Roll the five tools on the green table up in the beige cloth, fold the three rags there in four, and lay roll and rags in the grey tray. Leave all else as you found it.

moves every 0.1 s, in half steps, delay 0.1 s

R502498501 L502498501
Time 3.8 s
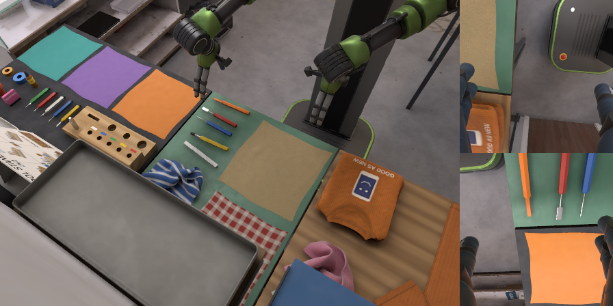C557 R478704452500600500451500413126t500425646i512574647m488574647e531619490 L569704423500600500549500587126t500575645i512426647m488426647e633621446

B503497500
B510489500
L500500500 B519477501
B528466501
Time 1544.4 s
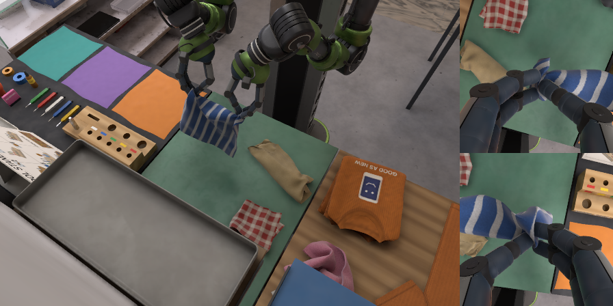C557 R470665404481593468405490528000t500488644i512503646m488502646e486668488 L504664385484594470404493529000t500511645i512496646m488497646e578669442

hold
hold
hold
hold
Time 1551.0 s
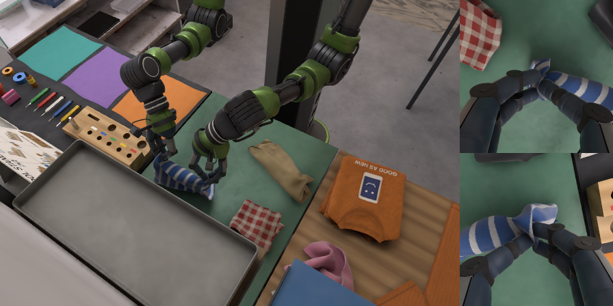C557 R446694373484596475425505566000t500488644i512503646m488502646e478664474 L480693354487596474401490513000t500511645i512496646m488497646e564663426

R480454503495488506500 L482454504490506503500
R480454503495490506500 L482454504492506501500
R479452504494494505500 L480452503492504504500
R481450505494496505500 L479450504492502504500
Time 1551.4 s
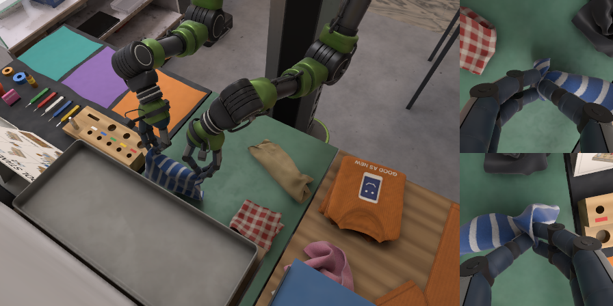C557 R443686373483594471421504561000t500488644i512503646m488502646e476663473 L476685355485594470402489517000t500511645i512496646m488497646e561662425

R479446504492498504500 L478446506492500504500
R479444504492500504500 L478444506492500504500
R478446506492500504500 L479446504494500505500
R480450507494500505500 L481450506494500505500
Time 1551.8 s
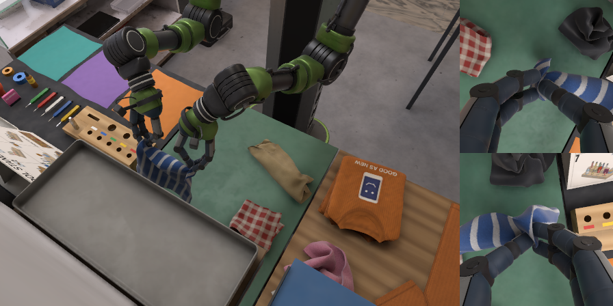C557 R439676374480592466420505560000t500488644i512503646m488502646e474662472 L472676355482592466402488518000t500511645i512496646m488497646e559661424

R484462505494500505500 L484460505492500504500
R488472506494500505500 L487474508492500504500
R491490508 L493490510496500502500
R495504514500500500500 L496506515500500500500
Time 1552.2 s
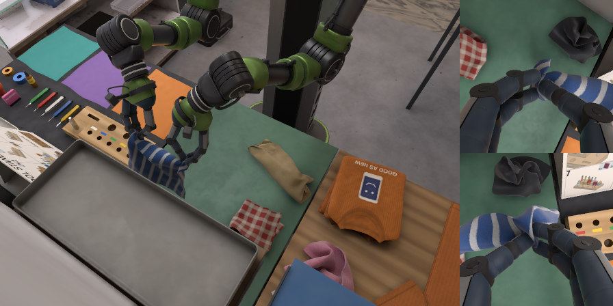C557 R436671375478590463420505560000t500488644i512503646m488502646e473662472 L469671356480590462403486518000t500511645i512496646m488497646e557661425

R501518518504500498500 L501518518504500498500
R506528522505500496500 L504528521505500496500
R511532521507494498500 L510532520505504496500
R514532521507490500500 L513534522506506495500
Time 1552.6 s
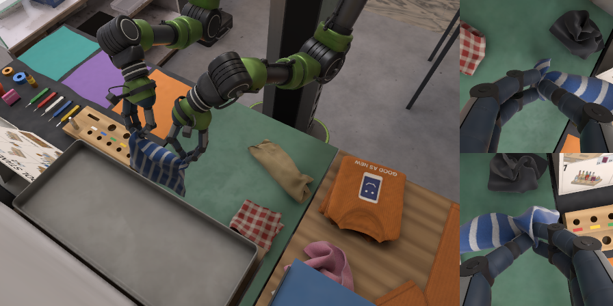C557 R436675378480591465420505559000t500488644i512503646m488502646e474663474 L470675359482592464402488518000t500511645i512496646m488497646e558661426

R517534523509486502500 L517534523506508495500
R519538525512484501500 L520536523506510492500
R522540524512484501500 L523540525506510492500
R522538524512484501500 L522538524506510492500
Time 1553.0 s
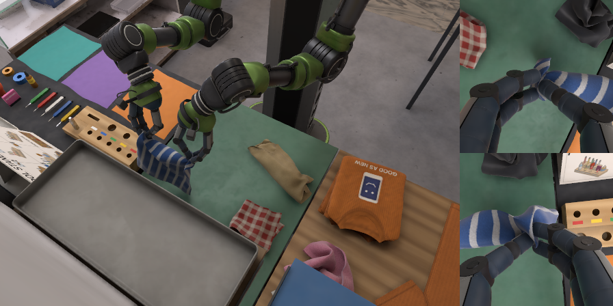C557 R439682382482593469415501552000t500488644i512503646m488502646e475664476 L473682363484594469403491523000t500511645i512496646m488497646e561663428

R517528518 L517528518
hold
R505502504500498500500
hold
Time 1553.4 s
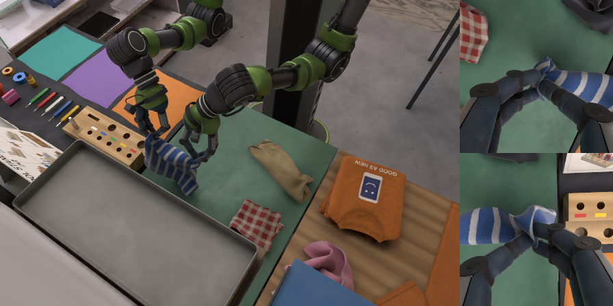C557 R441686384483594471412499548000t500488644i512503646m488502646e476665478 L475686365485594471404492526000t500511645i512496646m488497646e562664429

L502498501
hold
R502500504 L503500502
R508512509504494501500 L510514510501504498500
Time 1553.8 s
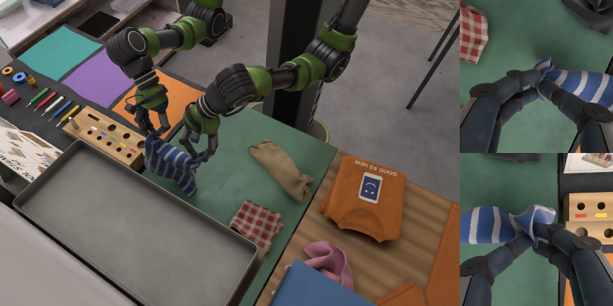C557 R441686384483594471412499548000t500488644i512503646m488502646e476665478 L475686365485594471404492526000t500511645i512496646m488497646e562664429

R517526518507490500500 L517528518504506495500
R523538523510490500500 L522538524506506495500
R525542527510496497500 L525542527508502493500
R525544527508498496500 L525544527509500494500
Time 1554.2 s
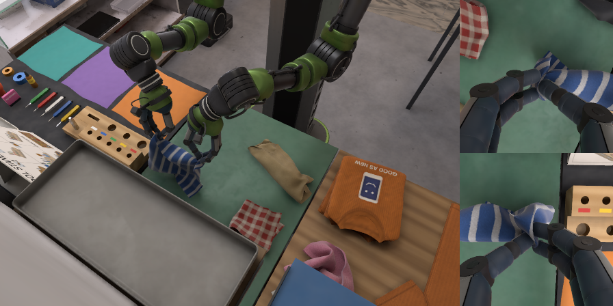C557 R444692387485596475410497543000t500488644i512503646m488502646e478666480 L478691368487596474404494528000t500511645i512496646m488497646e565665431

R525544527509500494500 L525544527509500494500
R525546527509500494500 L525546527509500494500
R525546527509500494500 L526544525508500496500
R526544525508500496500 L526544525508500496500
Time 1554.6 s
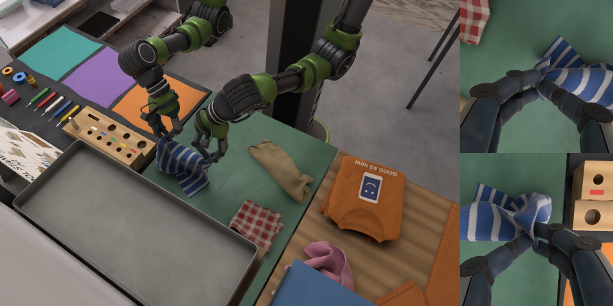C557 R448700392488597480410498543000t500488644i512503646m488502646e480667484 L482699373490597479404496528000t500511645i512496646m488497646e568666434

R526542525508500496500 L526542525508500496500
R525540524508500496500 L523540525509500494500
R523538523508500496500 L523540523509500494500
R520538523508500496500 L521538521508500496500
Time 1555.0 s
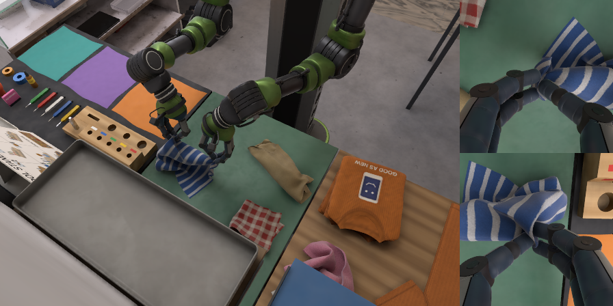C557 R452707396490598485410498543000t500488644i512503646m488502646e482668487 L486707377493599484404497528000t500511645i512496646m488497646e571667437

R521538521506500495500 L520538520508500496500
R520536520506500495500 L521536521508500496500
R521536521506500495500 L521536521508500496500
R521536521508500496500 L523536523508500496500
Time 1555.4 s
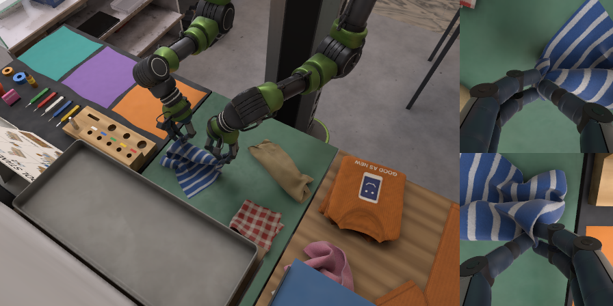C557 R456714399493599489410498543000t500488644i512503646m488502646e484668489 L489714381495599489404498528000t500511645i512496646m488497646e574668438

R525538524508500496500 L523538523508500496500
R526540525508500496500 L526542525508500496500
R528544529509500494500 L529544527508500496500
R530546530509500494500 L530546530509500494500
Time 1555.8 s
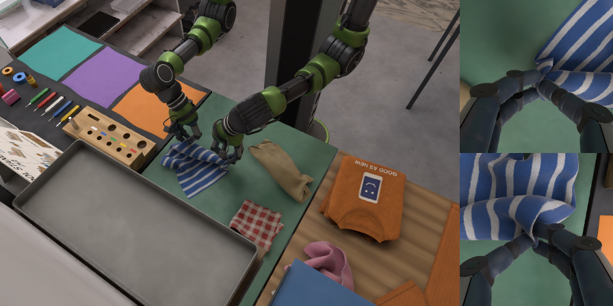C557 R460721403496600494410499543000t500488644i512503646m488502646e485669492 L494721385498600494404499527000t500511645i512496646m488497646e577669441

R530542530509500494500 L530542530509500494500
R528536526508500496500 L527536528508500496500
R523528523508500496500 L523528523505500496500
R516518515 L516518515
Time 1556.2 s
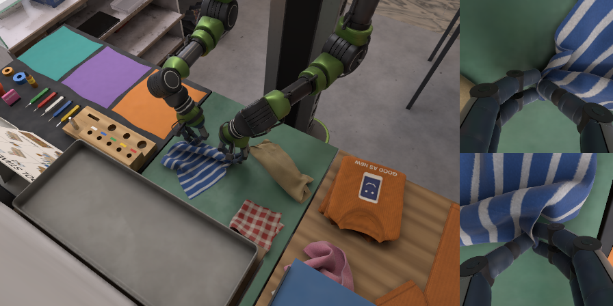C557 R465728408499600499410499543000t500488644i512503646m488502646e487669494 L498728389500600499404501528000t500511645i512496646m488497646e579669443

hold
hold
hold
R506500512500506500500 L502498504500506500500
R511498521500512500500 L502496507500512500500
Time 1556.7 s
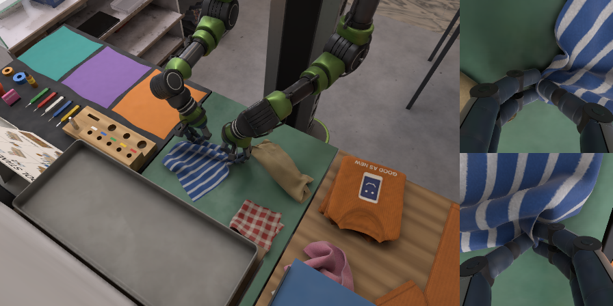C557 R466729409499600500410499543000t500488644i512503646m488502647e487669495 L499729390501600499404501528000t500511645i512496646m488497646e580669444

R517498530500516500500 L504494511500516500500
R519496532500516500500 L503494512500518500500
R517496530500516500500 L503496512500518500500
R517496530500518500500 L503496512500518500500
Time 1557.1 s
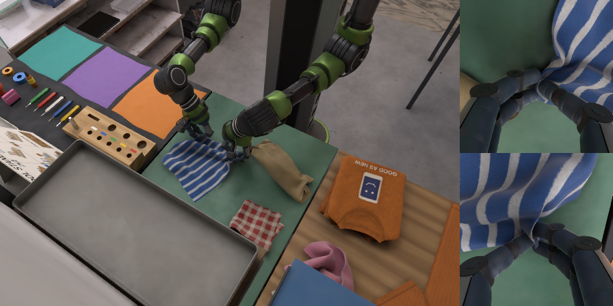C557 R468728414499600500414499551000t500488644i512503646m488502647e490670502 L500728392501600499407501536000t500511645i512496646m488497646e580669444

R515498529500518500500 L502498511501518498500
R515498529500518500500 L502498511501518498500
R517498530500518500500 L502498511502516501500
R518498529500518500500 L503498512502516501500
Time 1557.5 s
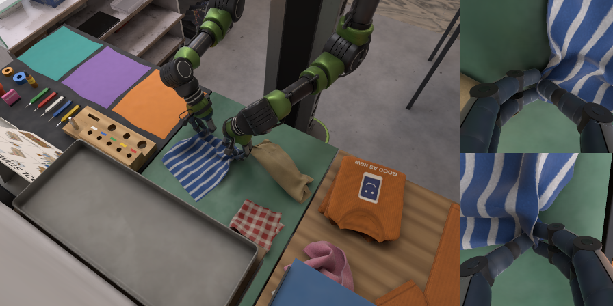C557 R471728418499600500420499560000t500488644i512503646m488502646e493670508 L500728394502600499411502546000t500511645i512496646m488497646e579669443

R517498528500516500500 L503498512500516500500
R517500528500516500500 L500500513500518500500
R517500528500518500500 L499500512500518500500
R518502529500518500500 L499502512500518500500
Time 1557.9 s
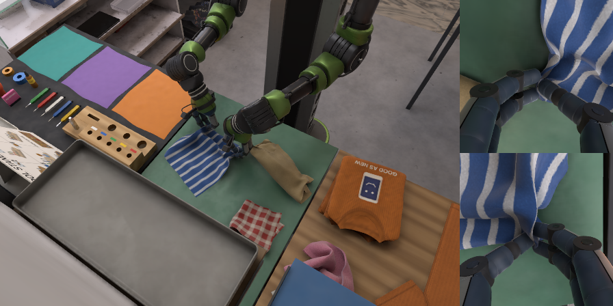C557 R474728423500600501426499568000t500488644i512503646m488502646e496669515 L500728396501600500416501555000t500511645i512496646m488497646e579669443

R517502528499518502500 L500500513500518500500
R516502525499516502500 L499502514500516500500
R511502518
R506500509500506500500 L499500504500506500500
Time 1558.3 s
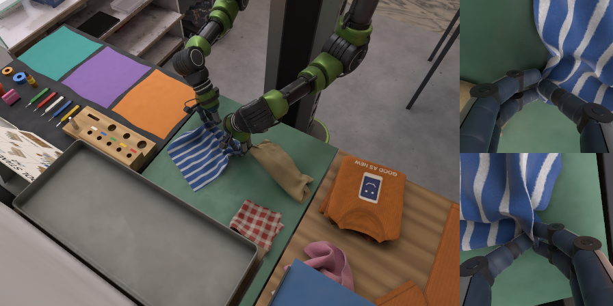C557 R476728428499600500434499575000t500488644i512503646m488502647e498668521 L500728398501600499423501563000t500511645i512496646m488497646e578669443

R502500504
hold
hold
R504504505 L500504500
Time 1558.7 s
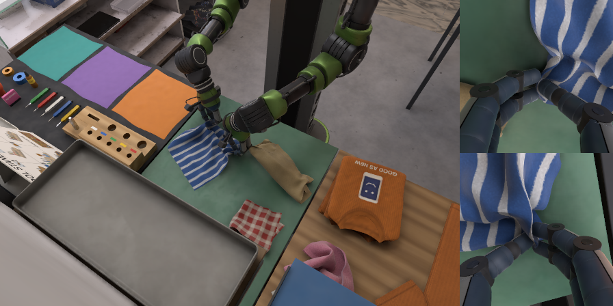C557 R477728428499600500435499576000t500488644i512502646m488502647e499668521 L500728398501600499424501565000t500511645i512496646m488497646e578669443

R507508508 L500506497
R505510506 L500506497
R504506505
L500502500
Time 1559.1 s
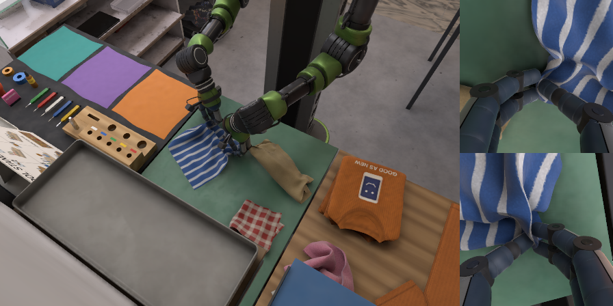C557 R477729429499600500435499576000t500488644i512502646m488502647e499668522 L499729397501600500424501565000t500511645i512496646m488497646e578669442

hold
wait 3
R499504504t500510496i500494497m500492496 L503502500t500489495i500509496m500507496
R498504506t500498499i500507500m500506499 L504502498t500498498i500498498m500497499
R496504509t500485501i500522501m500522500 Lt500509501i500486500m500486501
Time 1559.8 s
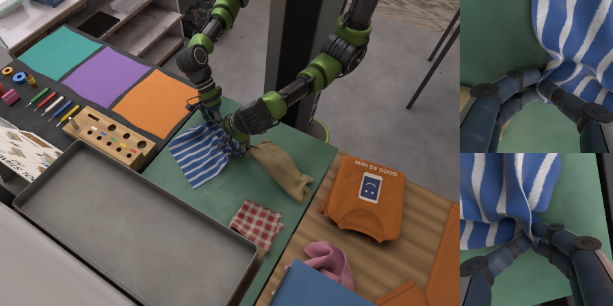C557 R477729429499600500435499576000t500488644i512503646m488502647e499668522 L499729397501600500424501565000t500511644i512496646m488496646e578669442

R496502509t500481501i500527501m500525500 L505500496t500513501i500483500m500482501
R496500509t500480502i500527501m500523501 Lt500514502i500484501m500483501
R496500509t500484501 L505500496t500512501m500491500
R496502509t500489501i500511500m500506500 L506500499t500509501i500496500
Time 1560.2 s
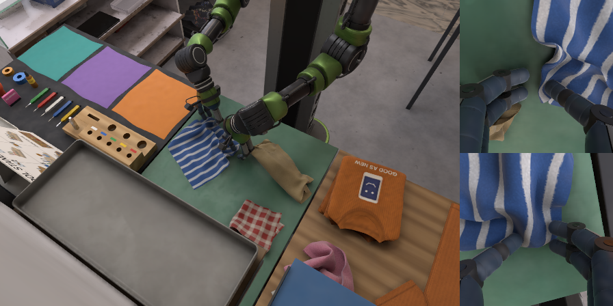C557 R476729430499600500435499576040t500471645i512529646m488526647e500668523 L500729397501600500424501565024t500521645i512480646m488479646e578669442

R495502506t500492501i500501500 L506500499i500499500
R495502506t500496501i500497500 L506500499
R495502506 L504502498t500502500
R496502509t500500501i500497500 L504502498t500500501
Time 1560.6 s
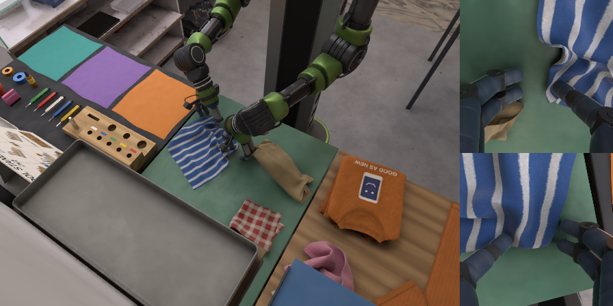C557 R475729431500600500435500576051t500463646i512532646m488530647e500668523 L501729396501600500424501565032t500527645i512478646m488478646e578669442

R496502509t500502500 L504502498
R496502509t500504500 L505502496t500498500
R496502509t500505499 L507502498t500497500
Rt500506500 Lt500496500
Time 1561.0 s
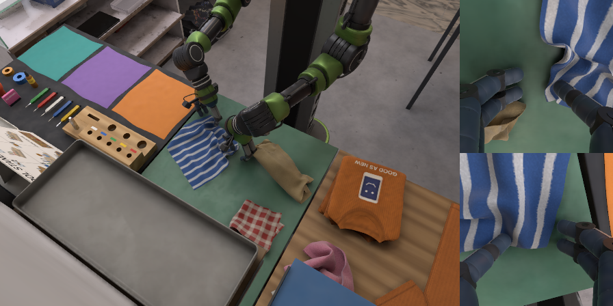C557 R475729432500600500435500576050t500464646i512530646m488530647e501668523 L501729396501600500424501565032t500527646i512478646m488478646e578669442

Rt500506500 Lt500496500
Rt500505500 Lt500497500
Lt500498500
R499502502 Lt500498500
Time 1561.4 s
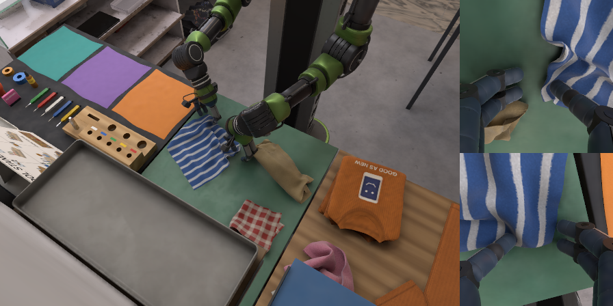C557 R474729433500600500435500576044t500469645i512530646m488530647e501668524 L502729395501600500424501565027t500523646i512478646m488478646e578669442

Rt500502500
hold
R500500503 L502500501
R500488503t500501500 L502488501
R500472503 L502472501
R500460500 L500460500t500500501
R500458500t500499500 L502456501t500501500
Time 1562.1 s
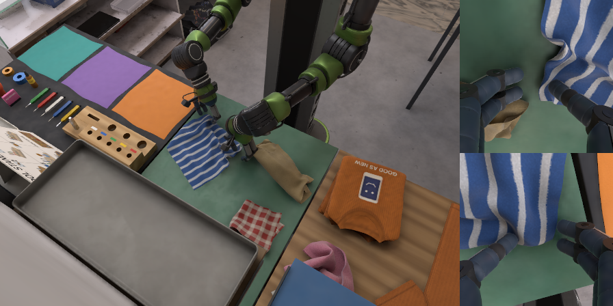C557 R474727433499600500435499576043t500470646i512530646m488530647e501668524 L502727395501600500424501565027t500522646i512478646m488478646e579669442

R498460499499500502500 L503462502497502500500
R494464495496500502500 L505464504495502504500
R484466488495502504500t500499500 L507468508492504504500
R474468481493502502500 L510470510492506504500
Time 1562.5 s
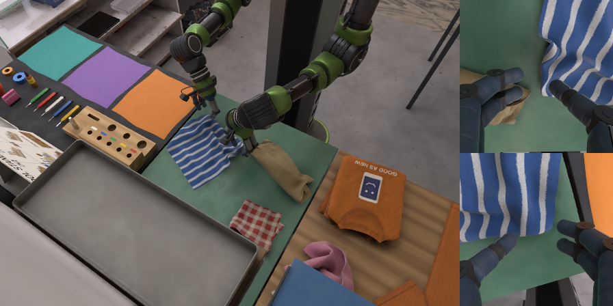C557 R473720433498600499435500576044t500470646i512530646m488530647e501668523 L502720395500600498424502565028t500523646i512478646m488478646e580669443

R463468472495502504500 L513472512492506504500
R455470466495502504500 L515474514492506504500
R446472459495504504500 L518476516492506504500
R439476454493502502500 L521478519492506504500
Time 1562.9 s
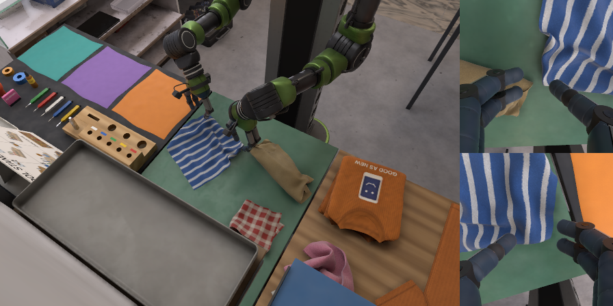C557 R467715427497600496436501577044t500469646i512530646m488530647e499669517 L504715397497600493426503568028t500523646i512478646m488478646e583670447

R433478446493502502500 L524482521492506504500
R429480444494502505500 L526484522492506504500
R446486459 L518490516
R471492478 L511494508
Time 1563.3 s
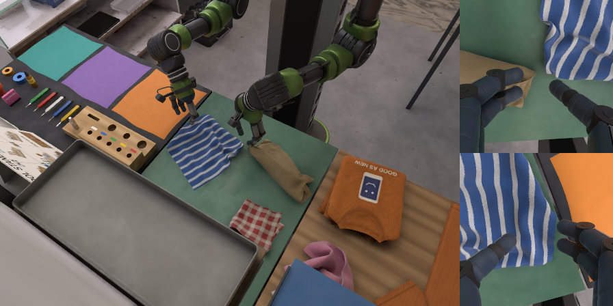C557 R455711418495600492437503578044t500469646i512530646m488530647e493670506 L508712401495599488429505570028t500523646i512478646m488478646e588670451

hold
hold
hold
R502500481502502497500t500502500i500498500m500498500 L482502511501504498500t500504500i500497500m500497500
R500502460505506496500t500504499i500497499m500497499 L463504522502508497500t500506500i500494500m500494500
